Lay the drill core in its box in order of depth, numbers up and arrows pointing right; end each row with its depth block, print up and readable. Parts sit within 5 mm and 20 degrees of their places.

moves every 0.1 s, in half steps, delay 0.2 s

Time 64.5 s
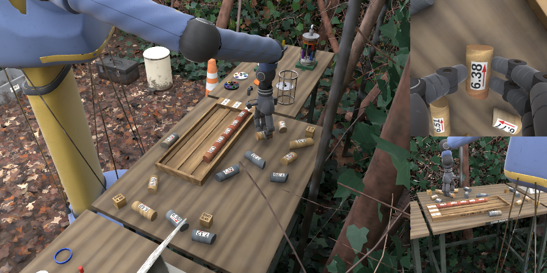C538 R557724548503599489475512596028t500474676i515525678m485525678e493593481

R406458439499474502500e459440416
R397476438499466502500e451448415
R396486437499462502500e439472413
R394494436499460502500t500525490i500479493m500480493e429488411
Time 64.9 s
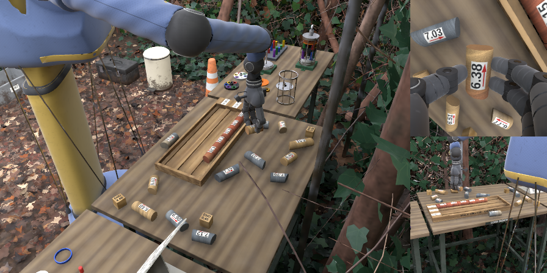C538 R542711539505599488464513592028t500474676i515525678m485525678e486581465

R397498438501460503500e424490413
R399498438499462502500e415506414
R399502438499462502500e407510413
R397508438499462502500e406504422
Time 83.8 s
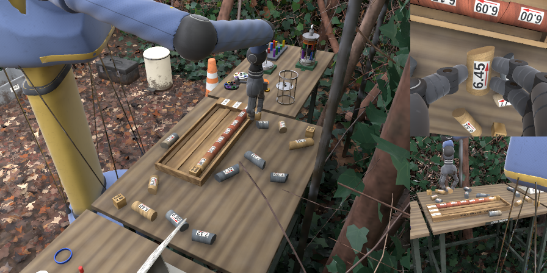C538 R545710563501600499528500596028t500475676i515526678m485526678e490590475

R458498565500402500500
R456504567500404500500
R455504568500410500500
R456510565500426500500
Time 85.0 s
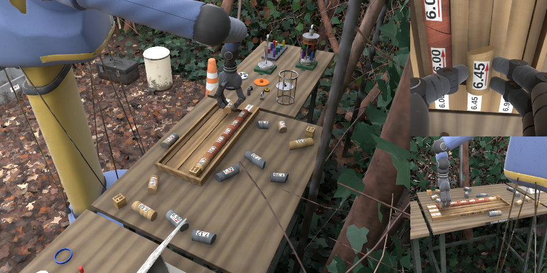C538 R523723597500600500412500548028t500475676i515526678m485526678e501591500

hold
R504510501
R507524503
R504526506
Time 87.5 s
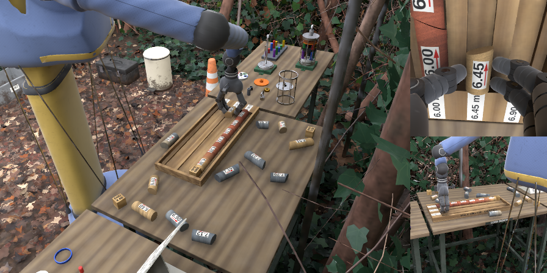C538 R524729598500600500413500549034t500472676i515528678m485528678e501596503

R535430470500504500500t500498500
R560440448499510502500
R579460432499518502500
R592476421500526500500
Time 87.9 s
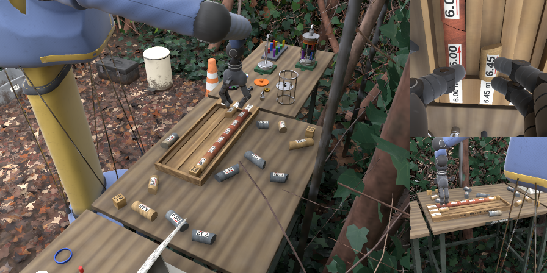C538 R530717593501600500414501551037t500470676i515529678m485529678e501588499

R592488419500532500500e490490470
R590492421500534500500e491494478
R590494421499534497500e495498485
R590496421499536497500
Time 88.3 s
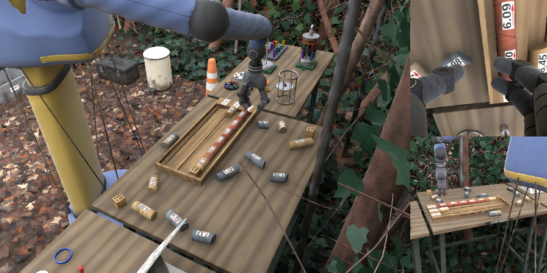C538 R550713576499600500426499567038t500469676i515529678m485530678e499584491

R592496419499536497500
R592500419498534499500
R590504421498534499500
R583510427499532497500
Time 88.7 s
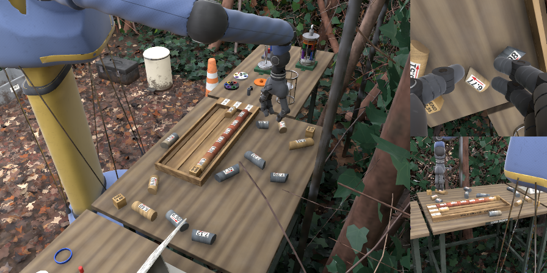C538 R571712558500600500447500585038t500469676i515529678m485530678e498584488

R574518434499530497500
R558526447499524497500
R542532462499518497500
R522532481
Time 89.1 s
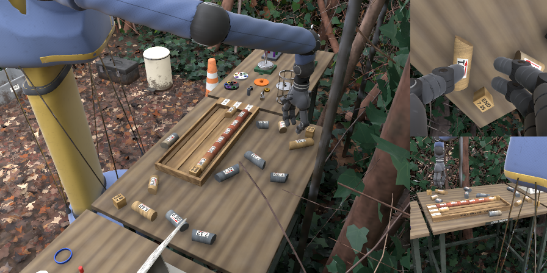C538 R589716542499600501468499595038t500469676i515529678m485530678e499587494

R509524493
R502512501
R497502503
hold
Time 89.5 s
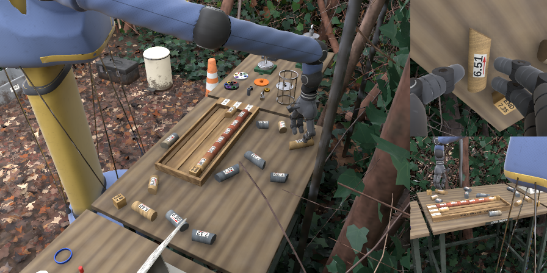C538 R594723538500600501474499597038t500469676i515529678m485530678e500592500

hold
hold
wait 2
R497496503
hold
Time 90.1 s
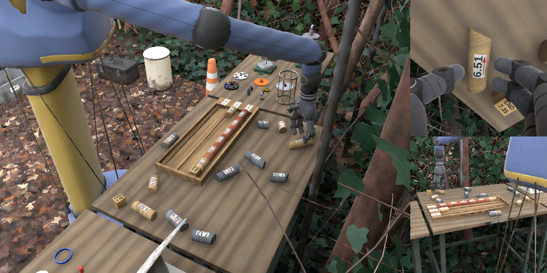C538 R594723538500600500473500596038t500469676i515529678m485530678e500593500

hold
R497506501
R499516502
R499528504
R497530503
R497524501498502499500
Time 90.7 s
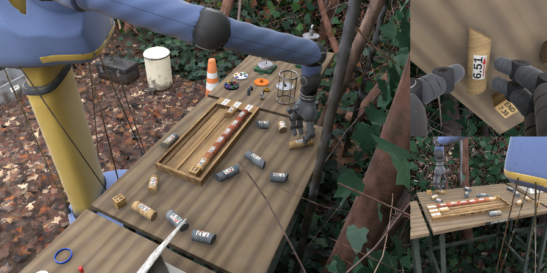C538 R594725538500600500473500596038t500469676i515529678m485530678e501594501

R497516501
hold
hold
R497496501
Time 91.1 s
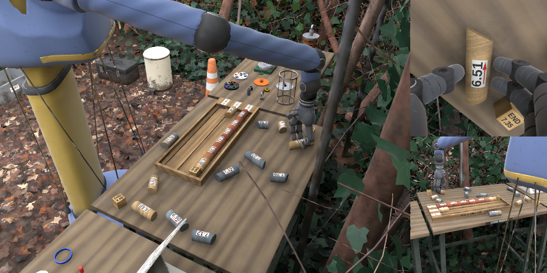C538 R594731538500600500474500597038t500469676i515529678m485530678e501598504

hold
Rt500504500i500496500m500495500
Rt500505500i500495500
R497498501m500495500
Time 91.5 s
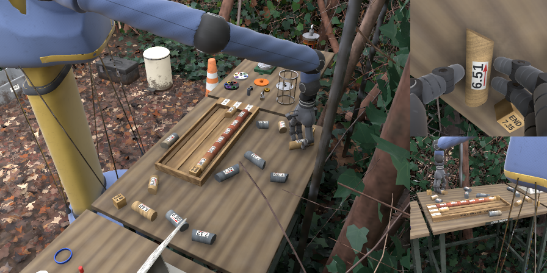C538 R594732538500600500474500597038t500469676i515529678m485529678e500598504

Rt500499500i500495500m500499500
Rt500505498i500496499m500495498
Rt500517494i500489496m500487495
Rt500527489i500482493m500480493
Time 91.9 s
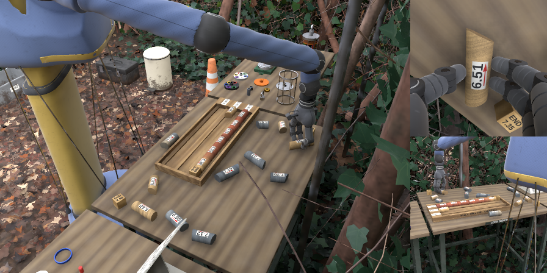C538 R594732538500600500474500597032t500471677i515525678m485526678e501598504

R497498503t500528489i500481493m500479493
R497494503t500527489i500480493
R497478503e503492508
R495458502e504476495
R486428508m500479492e500458472
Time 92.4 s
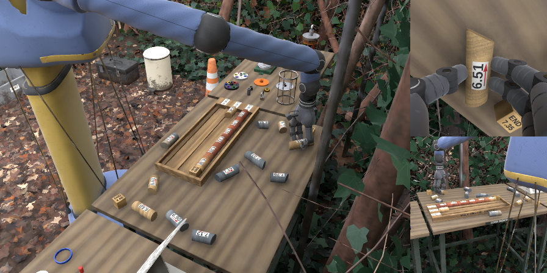C538 R594731538500600500474500597028t500474676i515524678m485524678e500598504

R471410515500498500500
R442418529500490500500
R410440545502482501500
R391462555501474503500
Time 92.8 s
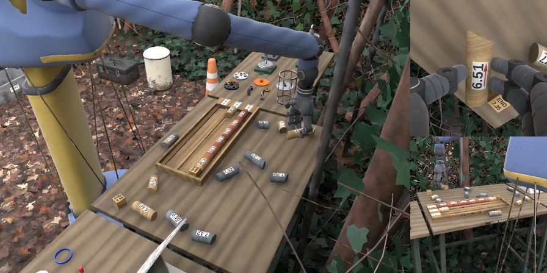C538 R590716540501600499473501596028t500474676i515524678m485524678e500589495

R386476559499468502500e483488459
R384490563499464502500e487490472
R385496561501462503500e491496479
R383498561501460503500e490500481
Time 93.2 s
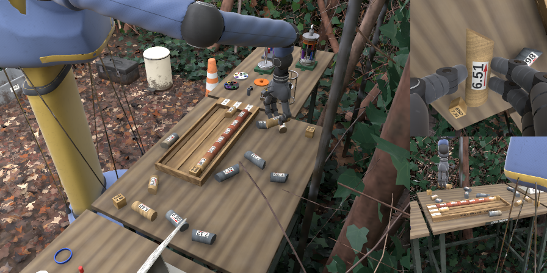C538 R566710552502600499453501588028t500474676i515524678m485524678e495583481

R381498560501460503500e493504489
R381500560501462503500e498508499
R383506561499462502500e502512507
R388514558499464502500e505516515
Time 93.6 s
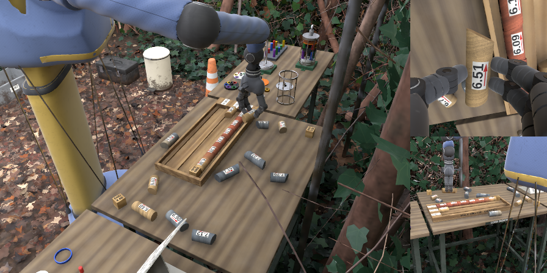C538 R541710564501600500430501571028t500474676i515524678m485524678e493582477

R398524554501468503500e504524517
R418536542501480503500e504530519
R444544528499490502500e502536518
R470538517e499532513
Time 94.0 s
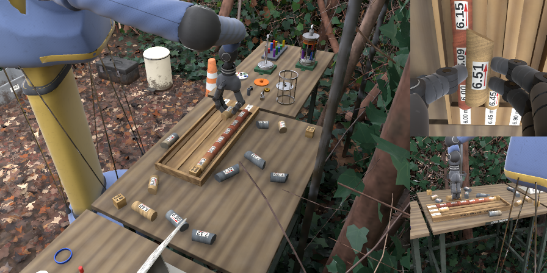C538 R518715576501600500414501551028t500474676i515524678m485524678e493585479

R487530506
R497514501
R497502501
hold
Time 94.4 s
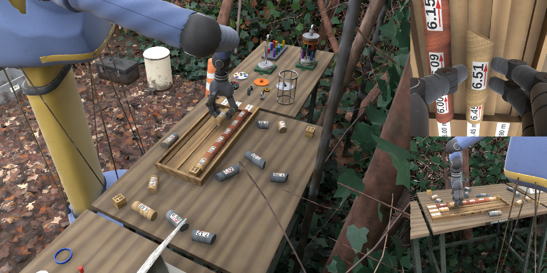C538 R513723579500600500413500549028t500474676i515524678m485524678e494591482

hold
R502510505500498500500
R505524508
R503526510
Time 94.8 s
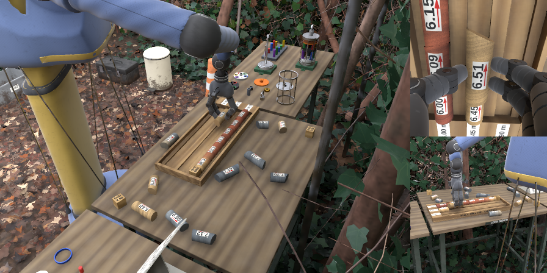C538 R513723579500600500413500549028t500474676i515524678m485524678e494592482

R503516510
R502508507
R500502504
R499498502
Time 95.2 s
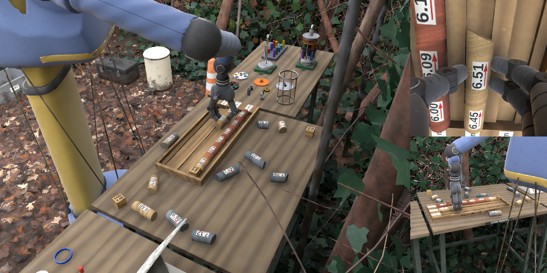C538 R514729581500600500412500548028t500474676i515524678m485524678e494595485

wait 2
R497498503t500513496i500489497m500489497
Rt500499500i500499500m500499500
Rt500499500i500501500m500502500
R497494503t500498500i500503500m500503500
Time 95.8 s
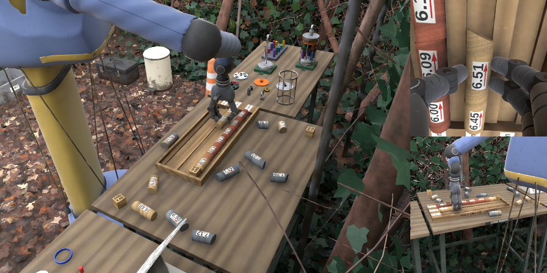C538 R514729581500600500413500549028t500474676i515524678m485524678e494596485

R497480503t500498500i500503500m500503500
R494462498
R484442481500504500500i500502500m500502500
R470432461500508500500i500502500m500502500e484456447
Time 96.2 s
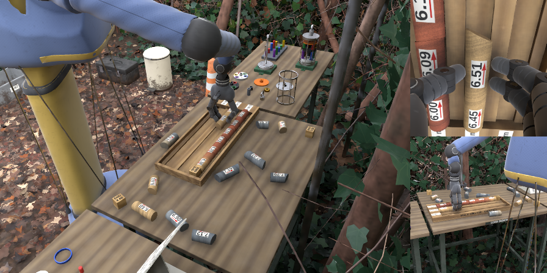C538 R514728581500600500412500548034t500470676i515527678m485527678e494595485

R450442434500522500500
R434460413500540500500t500499500
R425478403499560502500i500501500
R425488399499576502500e426498397
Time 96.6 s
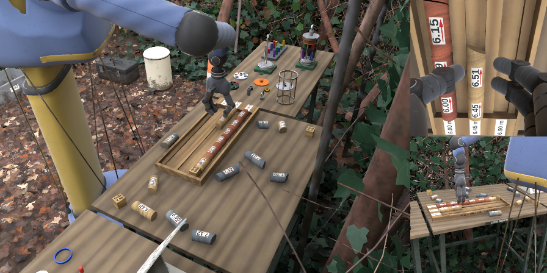C538 R508715572501600500417501556037t500469676i515529678m485529678e490587474

R428496402499584502500e419502399
R427498404499588502500e412502400
R426498401500590500500e403496401
R426498401500590500500
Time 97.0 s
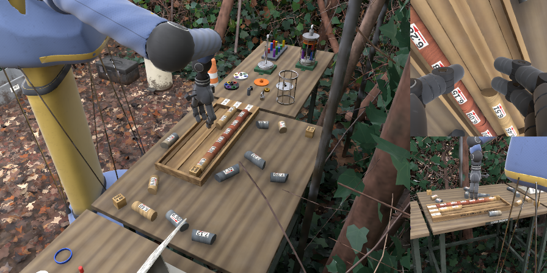C538 R492712550501600500457500590039t500469676i515530678m485530678e474587451

R424498401499590502500
R426496401499590502500
R428498402500590500500e373484418
R427498400500590500500e366474424
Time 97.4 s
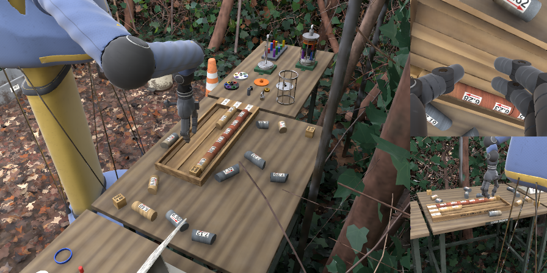C538 R476712528501600500525500597039t500469676i515530678m485530678e451586431

R426500401500590500500e362472431
R427504404500588500500e362472441
R432512408500582500500
R438518415500574500500
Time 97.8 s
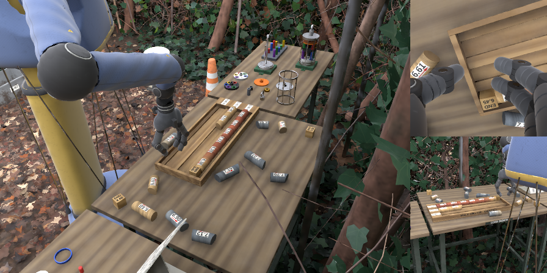C538 R460713505501600500581499558039t500469676i515530678m485530678e423581414

R450526434500556500500
R463530452500536500500
R478530473500518500500
R489524489500508500500
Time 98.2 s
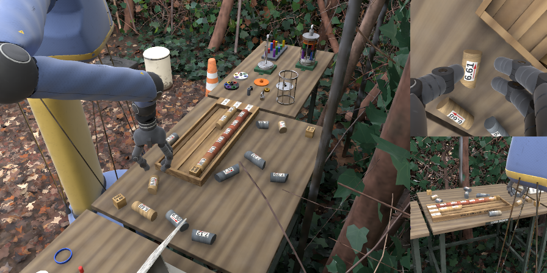C538 R447717487501600500600499507039t500468676i515530678m485530678e398577406

R496512499
hold
hold
hold
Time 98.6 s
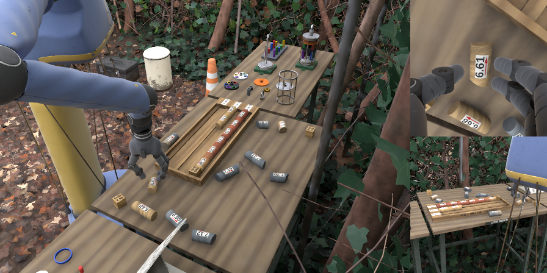C538 R444723483500600500600500498039t500468676i515530678m485530678e394577405

hold
hold
R502498501
hold
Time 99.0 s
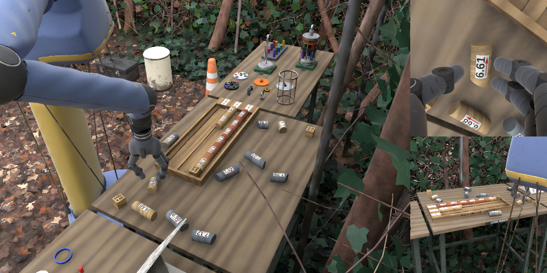C538 R444723483500600500600500498039t500468676i515530678m485530678e394577405

R501496503
R499496504
hold
R497498501
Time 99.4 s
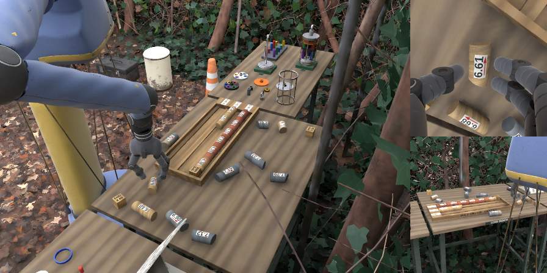C538 R444723483500600500600500498039t500468676i515530678m485530678e395577405

R500506500
R501518496500498500500
R501530498
R500534500
R499528502
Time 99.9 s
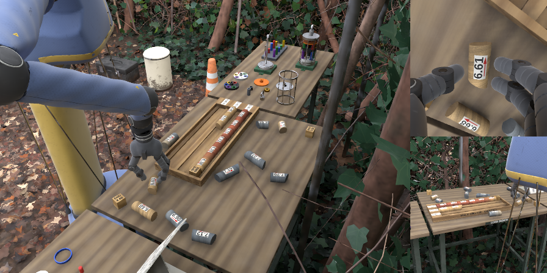C538 R445725483500600500600500499039t500468676i515530678m485530678e395577406

R497518501
R497506501
R497500503
hold
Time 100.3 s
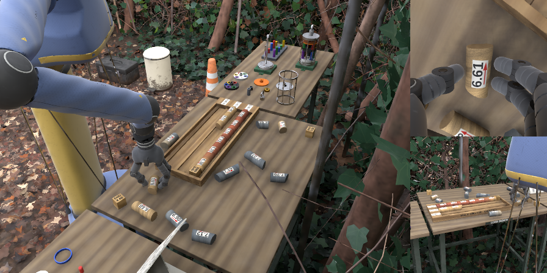C538 R445732482500600500600500499039t500468676i515530678m485530678e398580407

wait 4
R497496501
hold
R497498501
hold
hold
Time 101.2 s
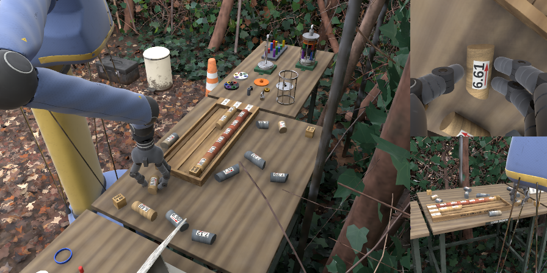C538 R445732482500600500600500499039t500468676i515530678m485530678e398580407

Rt500505500i500495500m500495500
hold
Rt500505500i500495500m500495500
Rt500501500i500499500m500499500
Rt500510496i500492497m500492497
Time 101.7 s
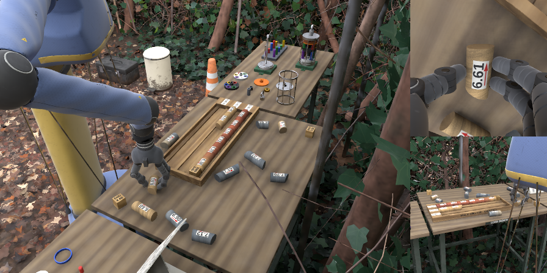C538 R445732482500600500600500499032t500472677i515527678m485526678e398580407

Rt500521492i500484494m500484494
Rt500527488i500479492m500479492
hold
R499486502t500526489i500479493m500479493
R499468502
R502446507
R508422514e485470494
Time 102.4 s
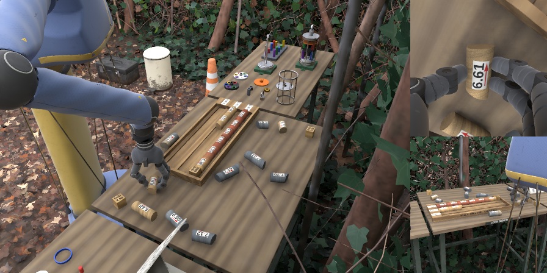C538 R445731482500600500600500499029t500474675i515525677m485525678e397580406

R521418534500490500500
R540434558499474502500
R553456574497452501500
R561470583497430501500
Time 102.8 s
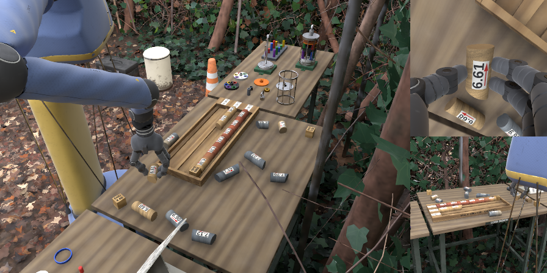C538 R447717485501600501600499502028t500474676i515525678m485525678e396575406

R560482585499416502500
R557490586500408500500e609518545
R559492587500402500500e611514551
R560494585500402500500e605514555
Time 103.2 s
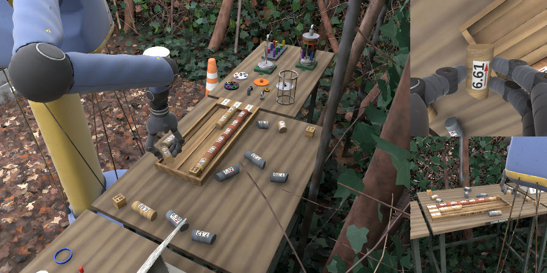C538 R459711502500600500588500548028t500474676i515525678m485525678e418580412

R560496585500402500500e600514559
R562496585500400500500e596512562
R560496585500402500500e591508564
R560498585501402498500e586502567
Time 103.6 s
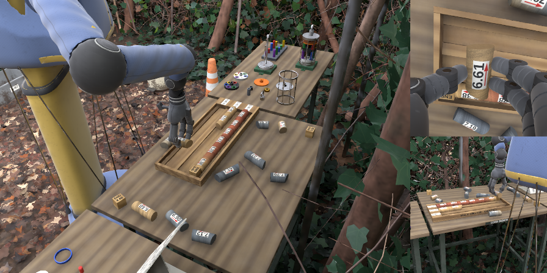C538 R473710520500600500531500595028t500474676i515525678m485525678e443583425

R560498585501402498500
R558502584499404497500
R559508582499412497500
R559518582500424500500e567510577
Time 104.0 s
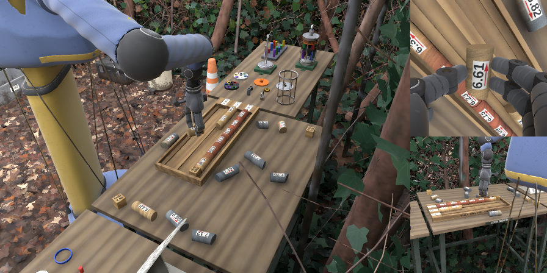C538 R487710538500600500457500591028t500474676i515525678m485525678e464584441

R550528570500446500500e555514570
R537538555501470498500e537522555
R521540534501488498500
R509532516501496498500
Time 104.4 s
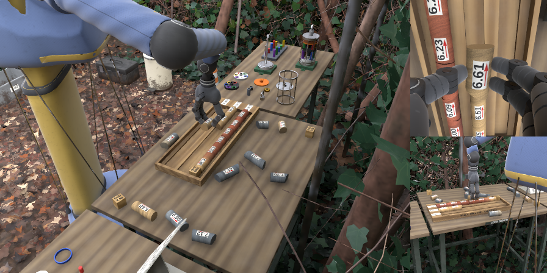C538 R499715555499600500416500554028t500474676i515525678m485525678e480587458

R500520504
R496508500
hold
hold
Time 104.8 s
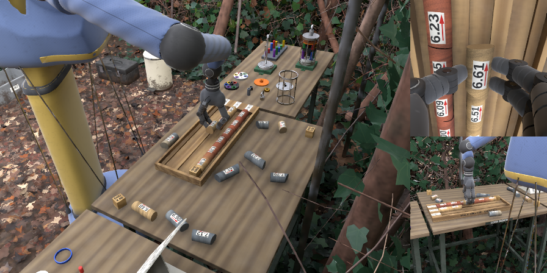C538 R503723560500600500412500548028t500474676i515525678m485525678e483592464

hold
R502510505
R505524508500498500500
R505526510
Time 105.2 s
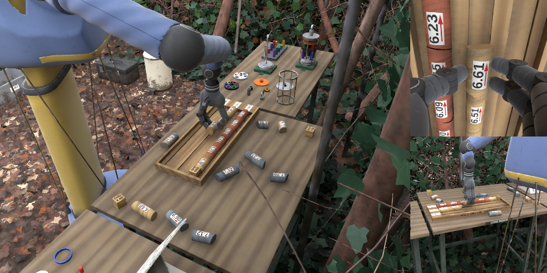C538 R503723560500600500413500549028t500474676i515525678m485525678e482592464

R501518509
R500510506
R500502504
hold
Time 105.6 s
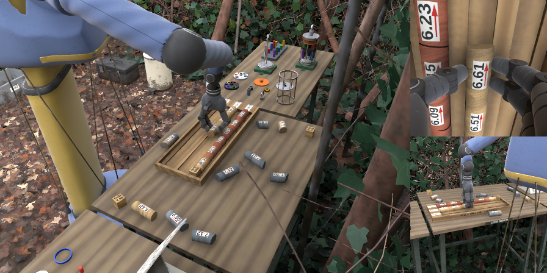C538 R504729562500600500412500548028t500474676i515525678m485525678e483595466

hold
R497498503t500520493i500484495m500484495
Rt500507498i500495499m500494499
R497496503t500499500i500501500m500501500
R497492503t500498500i500502500m500502500
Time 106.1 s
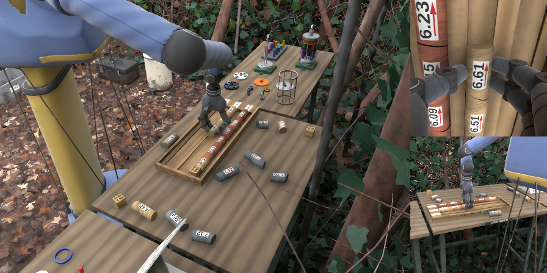C538 R504730562500600500412500548029t500474676i515525678m485525678e483596467

R497476503t500498500i500503500m500503500
R494458498i500502500
R483440477500502500500t500499500i500502500m500502500e487462467
R469432452500506500500t500498500m500502500e469454441
